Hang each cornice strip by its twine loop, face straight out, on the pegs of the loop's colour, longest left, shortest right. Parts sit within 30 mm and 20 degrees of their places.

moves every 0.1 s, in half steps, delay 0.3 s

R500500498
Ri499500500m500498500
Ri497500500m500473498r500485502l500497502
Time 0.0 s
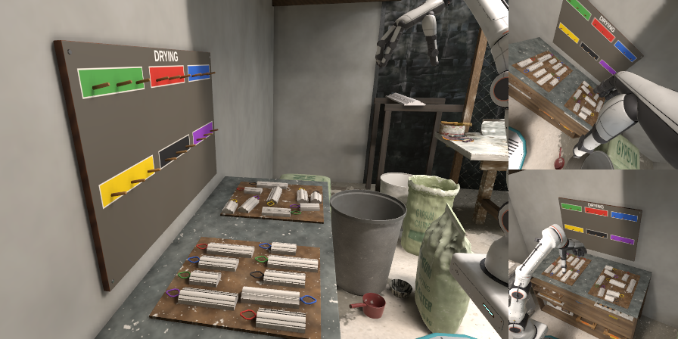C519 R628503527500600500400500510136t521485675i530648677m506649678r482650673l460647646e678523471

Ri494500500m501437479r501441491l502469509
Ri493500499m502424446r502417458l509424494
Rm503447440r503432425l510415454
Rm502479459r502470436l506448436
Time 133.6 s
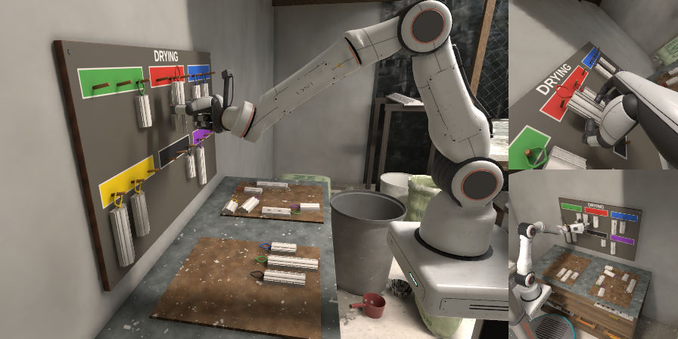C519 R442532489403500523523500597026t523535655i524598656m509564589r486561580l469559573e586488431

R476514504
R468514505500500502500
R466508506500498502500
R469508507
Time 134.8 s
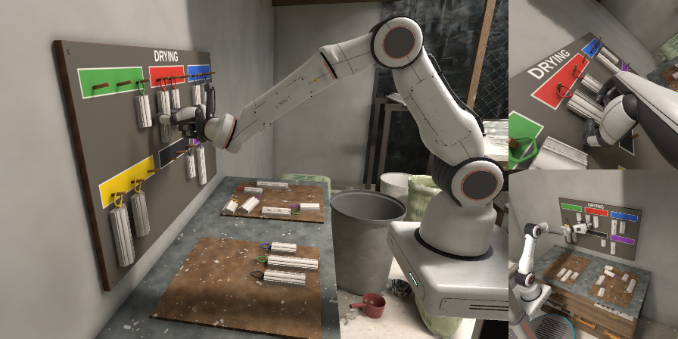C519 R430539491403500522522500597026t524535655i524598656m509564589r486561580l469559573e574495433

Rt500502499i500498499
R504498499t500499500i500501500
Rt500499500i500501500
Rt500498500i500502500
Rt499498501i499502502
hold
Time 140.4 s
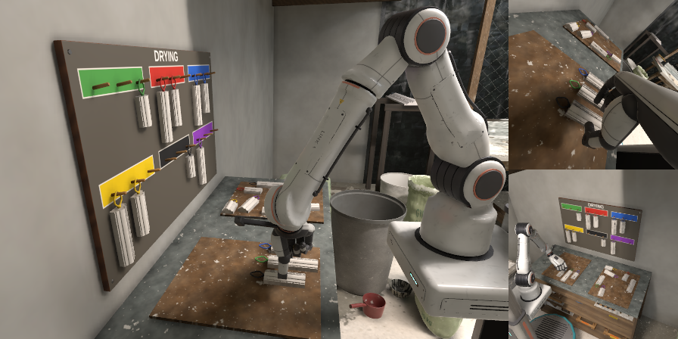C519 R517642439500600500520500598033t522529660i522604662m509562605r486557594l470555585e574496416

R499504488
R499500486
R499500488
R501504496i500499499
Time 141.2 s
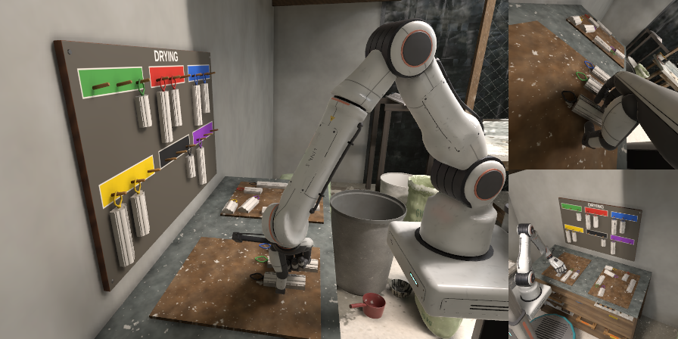C519 R517649436500600500520500598033t522529660i522604662m509562605r486557594l470555585e570499414

hold
R500500502
R500502502
hold
hold
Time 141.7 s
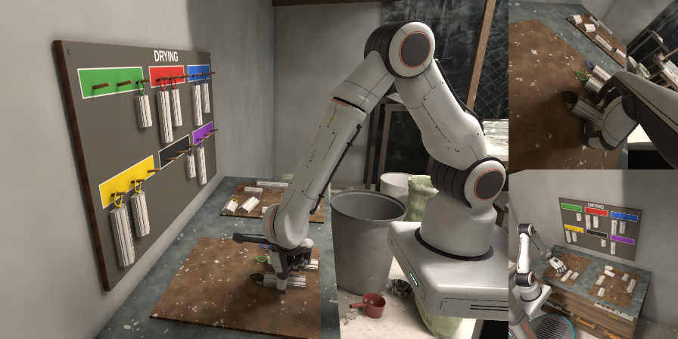C519 R517650437500600500520500598032t522529660i522604661m509562605r486557594l470555585e570499415

R502502501t501505494i501495495
Rt502511494i502489495
R502504501t502511496i502490497
R502504500t500498503i500502501r500500499
R502504500t499501503i500499500m500500497r500501497l500501497
R502506501t500505501i501495498m500499495r500500496l501500496
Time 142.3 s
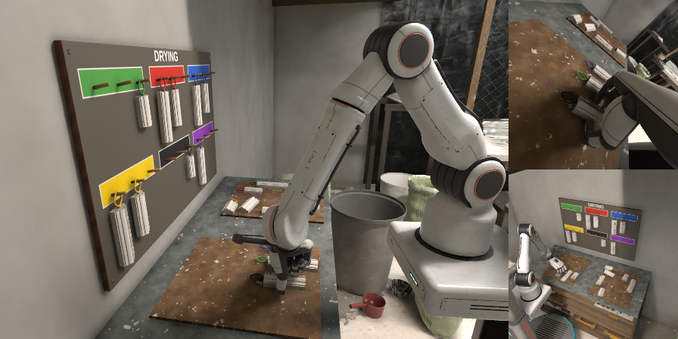C519 R517651437500600500520500598024t523534655i523598657m509562605r486557594l470555585e569500415

Rt501508499i501493498r500500496l501501496
Rt501508497i501493496m500500495r500500496l501501496
Rt502510494i501491496m500500495r500500496l501501496
Rm500500496r500500496
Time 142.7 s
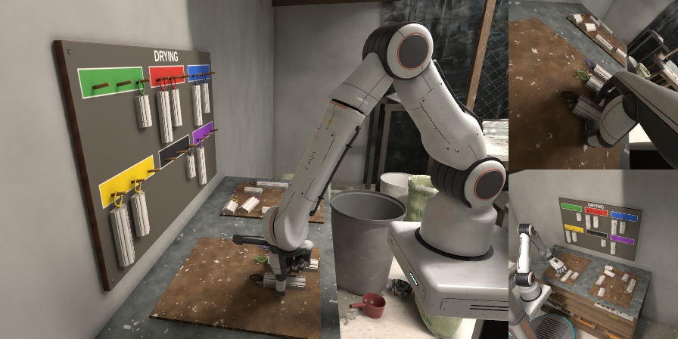C519 R517651437500600500520500598025t522534658i524599658m509561602r486557591l470556582e569500414

Rt501509495m500500496r500501496l500501497
Rt501509497m500500496r500501496l500501497
R500488502m500500496r499501496l500501497
R501468504500500502500m500501496r499501497l500501497
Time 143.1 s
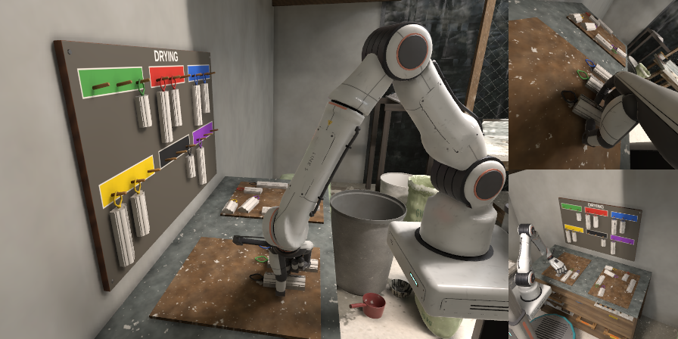C519 R517652437500600500520500598024t523534655i524598656m509561596r486557586l470557577e568500414

R501448512502500510500
R499436521503500520500m500502498r500502498l500501498
R497434532505502530500
R493434539508502535500
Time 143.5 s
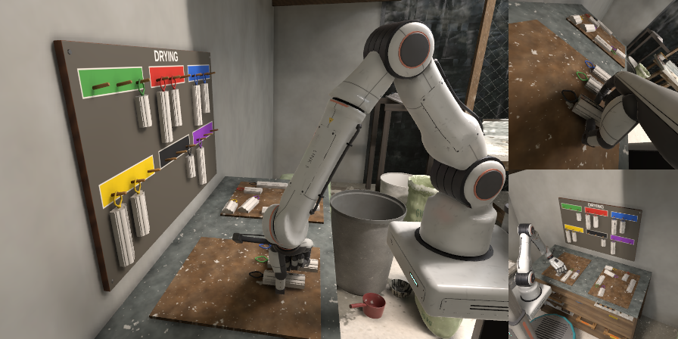C519 R517647437499600500520500598024t523534655i524598656m509562591r486558581l469558573e573496416

R488438546509502537500r499502499
R480440552509502537500
R473442558509502537500
R466444564509502537500
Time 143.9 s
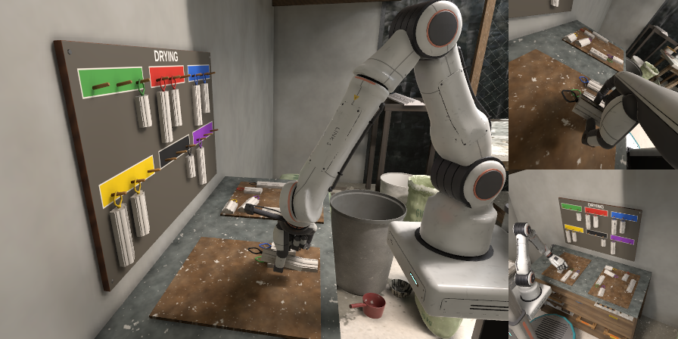C519 R514633444476597504520501598025t523534655i524598656m509563589r486560580l469559572e588488420

R461446569509502539500
R453448571511502538500
R447450572511502538500
R442452574509502537500
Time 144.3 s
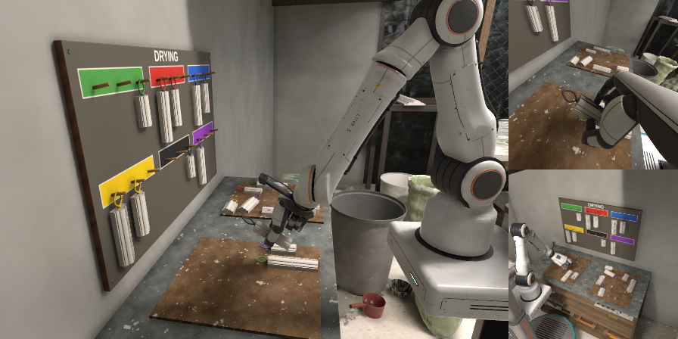C519 R506621458451587509521501598025t523534655i524598656m509563589r485561579l469559572e596484424

R440458574508502535500
R435460573508502535500
R433464572509504537500
R430466570511504536500
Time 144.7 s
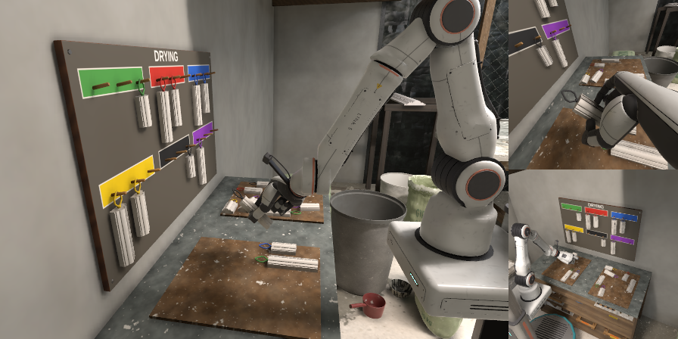C519 R493609473430570514521502598025t523534655i524598656m509563589r485561579l469559572e594485428

R428470567511502536500
R424472568509502537500
R425474563509502537500
R424478561509502539500
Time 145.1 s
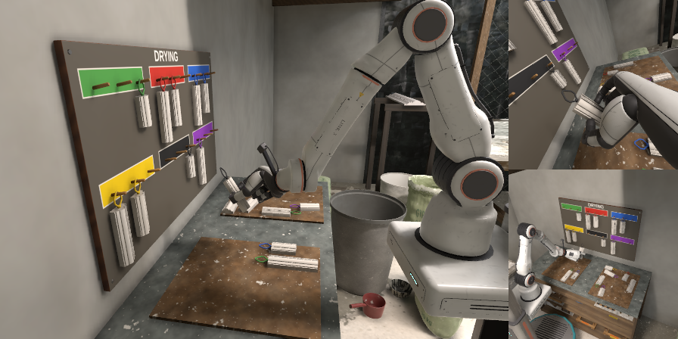C519 R477601489415549519522502598025t523534655i524598656m509563589r485561579l469559572e583490434

R429484554509502539500
R431488547509502539500
R440492535508504533500
R452496524506502523500
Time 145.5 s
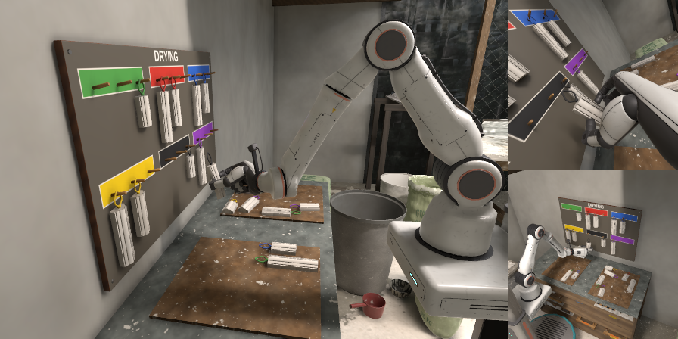C519 R460594502405522521522502597025t523534655i524598656m509563589r485561579l469559572e568501442

R468496514503502514500
R487498507
hold
hold
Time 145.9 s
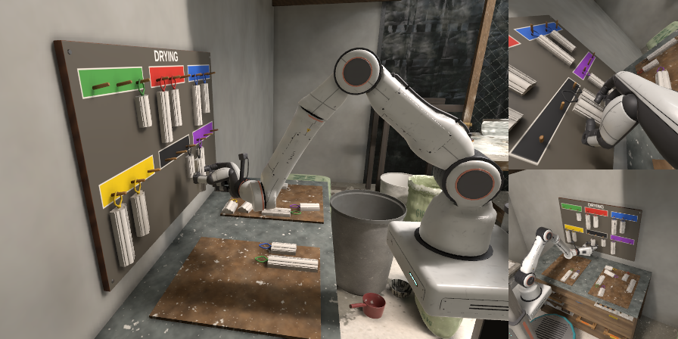C519 R447592509403501522522503597025t523534655i524598656m509563589r485561579l469559572e558512446

hold
hold
hold
R500498498
hold
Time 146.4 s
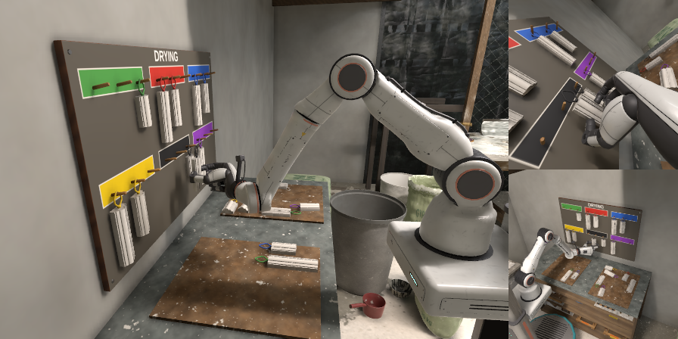C519 R446592510403500523523503597025t523534655i524598656m509563589r485561579l469559572e558512446

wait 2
R488494501
R474494504
R465496506500498500500
R465500506
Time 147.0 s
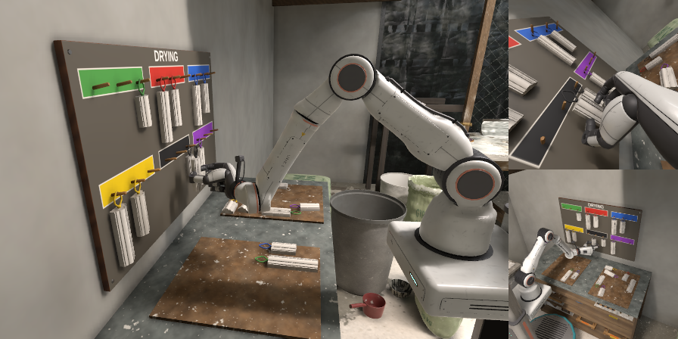C519 R446592510403500523523503597025t523534655i524598656m509563589r485561579l469559572e557513446

R465504508
R468508505
R479516505
R488520503
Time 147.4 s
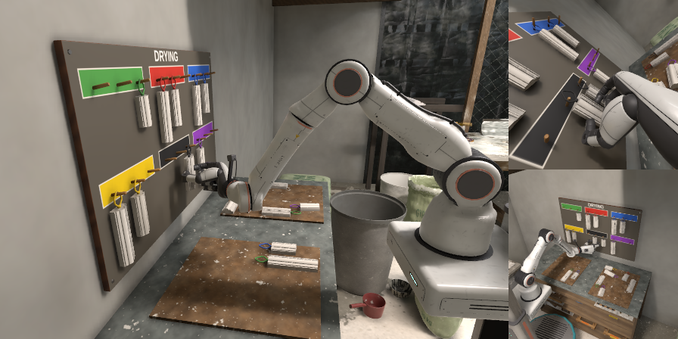C519 R437592511403500522522503597025t523534655i524598656m509563589r485561579l469559572e554517446

R496516501
hold
hold
hold
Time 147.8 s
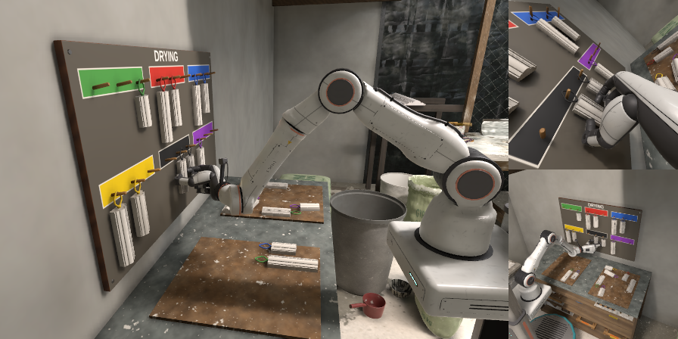C519 R433595512403500522522503597025t523534655i524598656m509563589r485561579l469559572e551521447

hold
Rt500506498i501494498
R504498499t500502499i500498499
Rt500499500i500501500
Rt500499500i500501500
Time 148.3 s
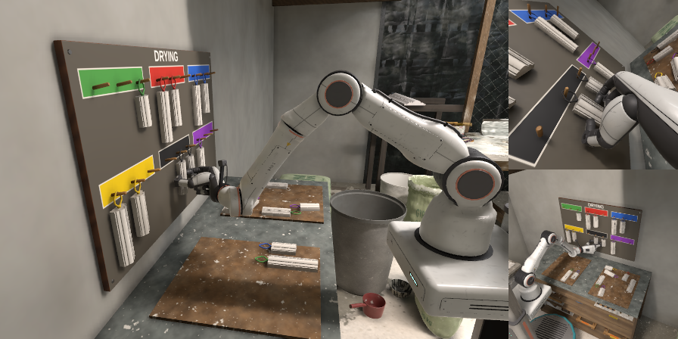C519 R433596512403500522522503597025t523534655i524598656m509563589r485561579l469559572e551521447

Rt500498500i500502500
Rt500498501
Rt500498502i500502501
Ri499502502m500499503r500499502l500499502
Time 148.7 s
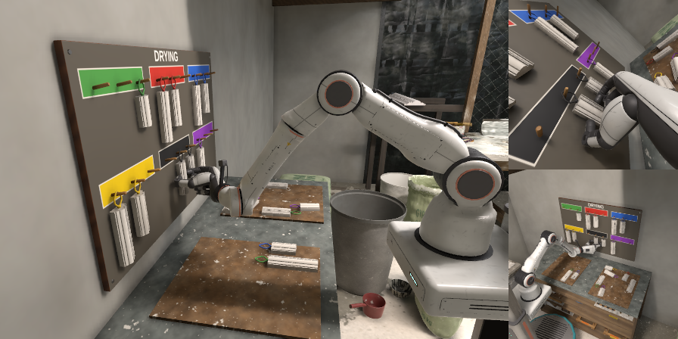C519 R433596512403500522522503597029t523532655i523600657m509563589r485561579l469559572e552521447

Rt500500501m500499508r500498506l500498505
R504498499m500498510r501498505l500497508
Rm500499510r501498508l500499506
R504498499i500499500m500500507r500500505l501500502
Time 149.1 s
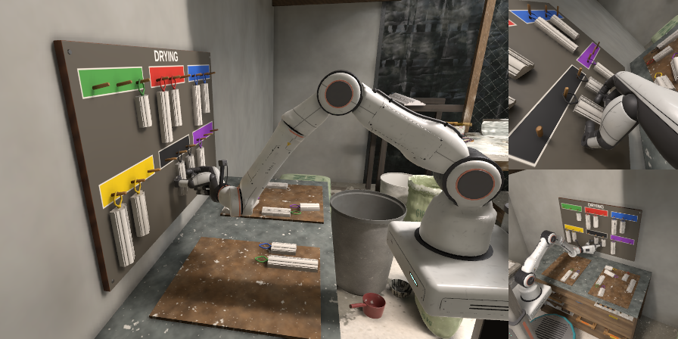C519 R433596512403500522522503597031t523530657i523603658m509562593r486560582l469558574e552521447

Rm500501505r499501505l501500502
Rr499500503l501500502
Rr500500503
R506498499t499499502i499502503r500499502l500500502
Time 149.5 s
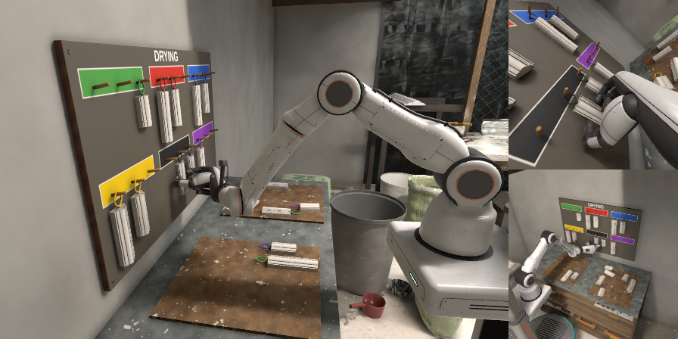C519 R433596511403500522522503597030t523531657i523602658m509562604r486559590l469557580e552521447

R519498495r500499502l500500502
R538498489499500496500t500499502
R557500480497500486500t500499502l501499501
R569500471495500479500l501499501
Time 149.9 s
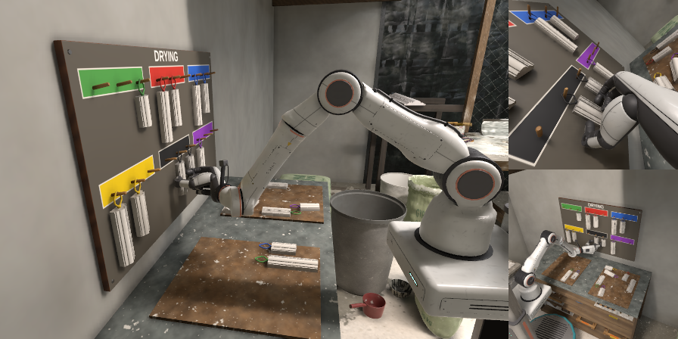C519 R435596511403500522522503597032t522530658i522604661m509562605r486558593l469556583e552520447

R578504465495498470500l501499501
R579508462494498465500
R581510460491498463500
R581514454491498463500
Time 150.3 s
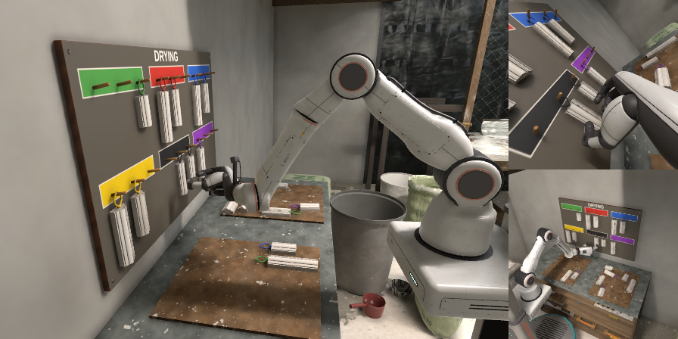C519 R449598506404516522522502597033t522529660i522604661m509562605r486557594l470555584e561508443

R584518449493498463500
R584520449493500463500
R586522447491500463500
R584524445491498463500
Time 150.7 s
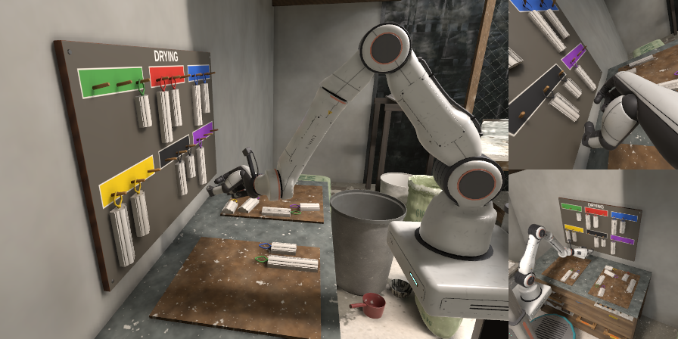C519 R467602496411542519522501598033t522529660i522604661m509562605r486557594l470555584e575495438

R582526446491498463500
R580528446491498463500
R577532445491498463500
R575534445491498463500
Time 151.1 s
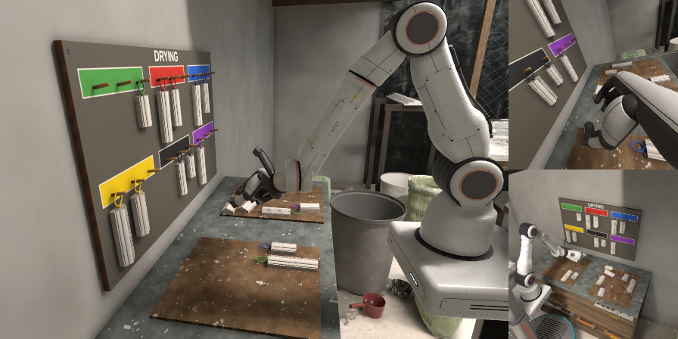C519 R486609485426565517522501597033t522529660i522604661m509562605r486557594l470555584e588487432

R572534448491498461500
R568534449491498461500
R563536452491498461500
R557538455491498461500
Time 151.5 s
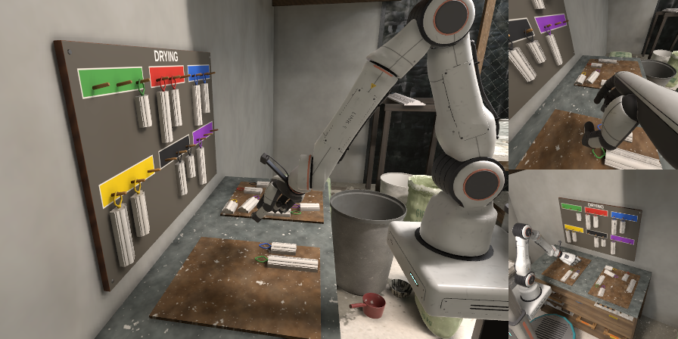C519 R503617473446583512522500598033t522529660i522604661m509562605r486557594l470555584e596484428

R548538460491498461500
R543538465491498461500
R536538471491498461500
R527536475489498462500
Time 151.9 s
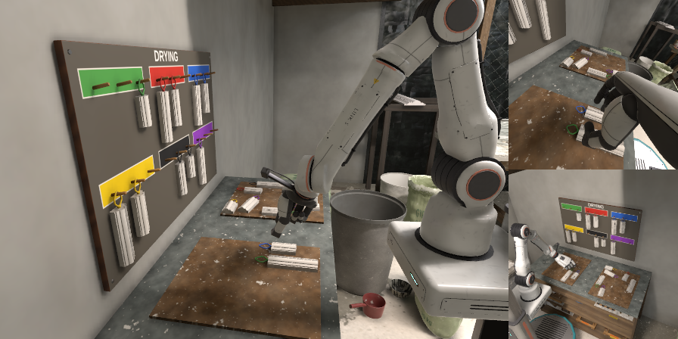C519 R517625463470595507521499598033t522529660i522604661m509562605r486557594l470555584e596484426

R518536481491498469500
R512532489495500479500
R507520494497500488500
R502506500
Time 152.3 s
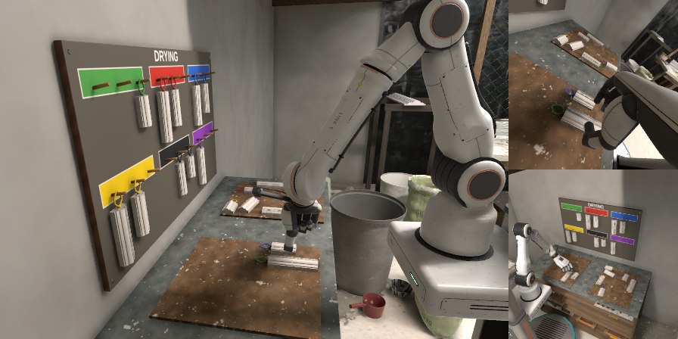C519 R524634458495600501520500598033t522529660i522604661m509562605r486557594l470555584e587487425

hold
hold
R500512500
R500528498500498502500
